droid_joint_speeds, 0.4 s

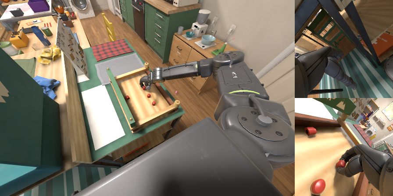R joints 74 56 -105 97 44 -31 49, 549 -239 862, 3 1 -100, 94 33 3, 16, tips 13 23 104, 20 52 106, 5 50 105, -8 35 47, -18 35 43. L joints -64 54 -13 117 -49 -30 97, 141 320 720, 0 0 -100, -100 0 0, 81, tips 13 10 103, 18 -89 104, 3 -90 105, -11 -90 102, -24 -88 86. Torso joints 770. Base. Camera 115 -33 1434, 50 -26 -83, -47 -88 0

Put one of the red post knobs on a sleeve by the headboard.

[0.02, 0.01, 0.00, 0.03, 0.03, -0.02, -0.02, 0.99, 0.000, 0.000, 0.000, 0.000, 0.000, 0.000, 0.000, 0.000, 0.000, 0.000, 0.000, 0.000, 0.000, 0.000, 0.000, 0.00, 0.00, 0.00, 0.00, 0.00, 0.00, 0.00, 0.00, 0.000, 0.000, 0.000, 0.000, 0.000, 0.000, 0.000, 0.000, 0.000, 0.000, 0.000, 0.000, 0.000, 0.000, 0.000, 0.000, 0.000, 0.000, 0.000]
